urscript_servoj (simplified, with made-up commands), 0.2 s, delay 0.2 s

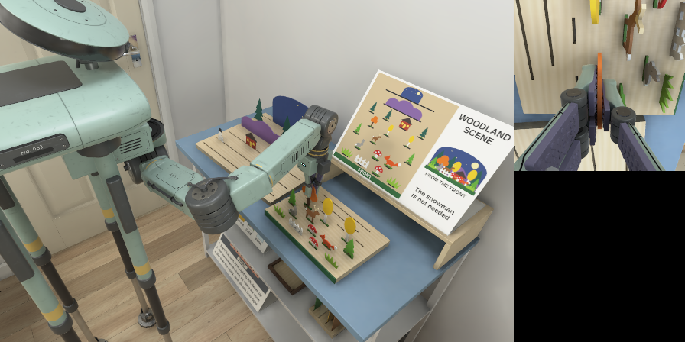R joints 92 103 -78 102 -74 99 -77, 600 -304 104, 0 0 -100, -100 0 0, 2. Torso joints 576. Base. Camera 3 -839 824, 46 62 -63, 81 -59 1
servoj([1.6090, 1.7990, -1.3533, 1.7834, -1.2937, 1.7287, -1.3501])
rq_move(250)
set_torso([0.576])
set_base([0.000, 0.000, 0.0000])

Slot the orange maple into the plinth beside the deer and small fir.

servoj([1.6111, 1.7879, -1.3670, 1.7944, -1.3067, 1.7162, -1.3424])
rq_move(255)
